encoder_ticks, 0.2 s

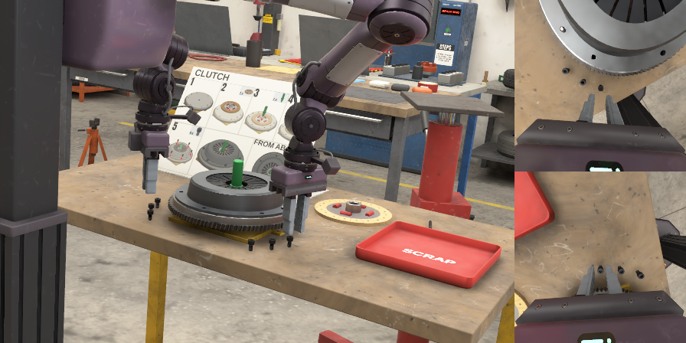R joints 77 61 -116 111 -56 -19 63, 357 -271 845, 0 0 -100, -95 30 0, 20. L joints 88 11 -124 116 -59 -17 -26, 282 33 875, 0 0 -100, -61 -79 0, 20. Torso joints 824. Base. Camera -870 -909 1296, 83 50 -24, 53 -84 9
2927,2746,731,3314,1406,1837,2764,20,3050,2175,634,3370,1379,1859,1746,20,824,0,0,2048

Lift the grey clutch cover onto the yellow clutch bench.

2956,2761,745,3347,1359,1845,2784,60,3067,2200,685,3407,1325,1879,1948,60,825,0,0,2048
